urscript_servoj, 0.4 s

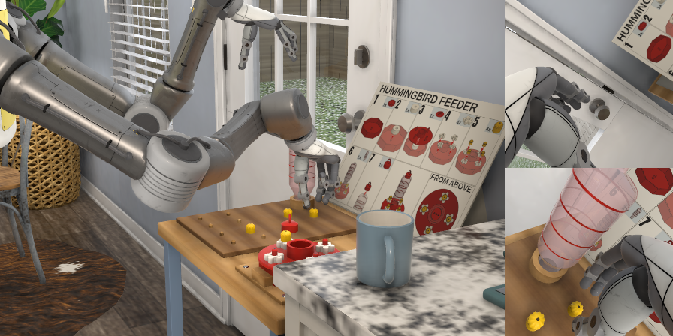R joints 51 31 -51 90 43 -65 28, 730 -64 49, -1 0 -100, 84 54 -1, 36, tips 14 25 134, 26 77 135, 7 77 135, -11 43 71. L joints 54 1 -1 105 -16 -111 -2, 698 213 312, 18 26 -95, -98 3 -18, 104, tips 9 10 133, 25 -112 135, 6 -113 135, -11 -113 131. Torso joints 725. Base. Camera 280 -1519 508, 21 95 -25, 98 -22 -1
servoj([0.8952, 0.5349, -0.8916, 1.5785, 0.7459, -1.1321, 0.4828]) # right
rq_move(166) # right
set_thumb([0.014, 0.025, 0.134]) # right
set_index([0.026, 0.077, 0.135]) # right
set_middle([0.007, 0.077, 0.135]) # right
set_ring([-0.011, 0.043, 0.071]) # right
servoj([0.9456, 0.0235, -0.0134, 1.8402, -0.2864, -1.9444, -0.0269]) # left
rq_move(0) # left
set_thumb([0.009, 0.010, 0.133]) # left
set_index([0.025, -0.112, 0.135]) # left
set_middle([0.006, -0.113, 0.135]) # left
set_ring([-0.011, -0.113, 0.131]) # left
set_torso([0.725])
set_base([0.000, 0.000, 0.0000])

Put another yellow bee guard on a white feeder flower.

servoj([0.8863, 0.5322, -0.8938, 1.5744, 0.7358, -1.1181, 0.4812]) # right
rq_move(169) # right
set_thumb([0.015, 0.027, 0.134]) # right
set_index([0.026, 0.076, 0.135]) # right
set_middle([0.007, 0.075, 0.135]) # right
servoj([0.9456, 0.0233, -0.0132, 1.8393, -0.2862, -1.9439, -0.0268]) # left
set_base([0.000, 0.000, 0.0004])
